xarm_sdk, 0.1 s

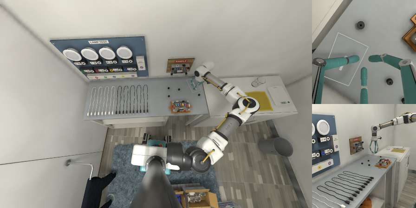R 668 -311 79, -1 0 -100, -35 94 1, 23, tips 0 -18 199, 15 9 199, -16 9 199. Base. Camera 106 3 1045, 34 4 -94, 10 -99 0
arm.set_servo_cartesian([668.0, -310.8, 78.8, 179.7, -0.6, -159.3])
arm.set_gripper_position(113)
arm.move_thumb(0.0, -18.3, 199.1)
arm.move_index(15.2, 9.3, 199.2)
arm.move_middle(-15.6, 9.0, 199.2)
base.move(0.0, 0.0, 0.0)

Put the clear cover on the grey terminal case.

arm.set_servo_cartesian([722.1, -320.7, 70.8, 179.6, -0.3, -155.4])
arm.set_gripper_position(114)
arm.move_thumb(0.0, -17.9, 199.0)
arm.move_index(14.9, 9.3, 199.3)
arm.move_middle(-15.4, 8.4, 199.3)
base.move(0.1, 0.0, 0.0)
